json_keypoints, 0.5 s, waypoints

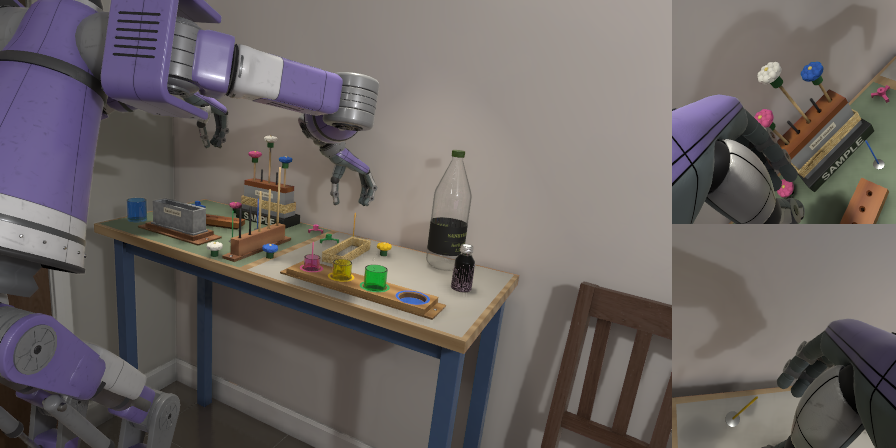R 592 -365 112, 0 0 -100, 58 -82 0, 55, tips 15 12 124, 21 82 125, 4 82 125, -12 83 122. L 550 -1 225, 0 0 -100, -86 51 0, 16, tips 15 -31 124, 21 -62 126, 4 -63 125, -12 -63 122. Base. Camera -682 -662 418, 93 24 -27, 27 -96 7
{"right": {"points": [591.7, -365.4, 232.2, 570.0, -334.9, 112.3, 613.3, -395.9, 112.2], "thumb": [15.1, 11.9, 124.3], "index": [21.1, 81.6, 125.5], "middle": [4.3, 81.9, 125.2], "ring": [-12.4, 82.6, 121.8]}, "left": {"points": [550.1, -1.4, 344.5, 534.5, 7.8, 224.5, 565.7, -10.6, 224.5], "thumb": [14.8, -31.3, 124.3], "index": [21.0, -62.3, 125.9], "middle": [3.7, -62.6, 125.0], "ring": [-12.5, -63.0, 121.8]}, "base": [0.0, 0.0, 0.000]}

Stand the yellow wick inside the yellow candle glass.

{"right": {"points": [606.0, -373.4, 231.4, 596.9, -353.6, 111.4, 614.8, -392.8, 111.3], "thumb": [15.1, 28.4, 124.4], "index": [21.1, 64.2, 125.6], "middle": [4.3, 64.5, 125.3], "ring": [-12.4, 65.3, 121.8]}, "left": {"points": [550.3, -1.4, 344.8, 534.6, 7.9, 224.8, 565.9, -10.6, 224.8], "thumb": [14.7, -31.4, 124.3], "index": [21.0, -62.4, 125.9], "middle": [3.7, -62.6, 124.9], "ring": [-12.5, -63.1, 121.8]}, "base": [-0.1, -0.1, 0.000]}
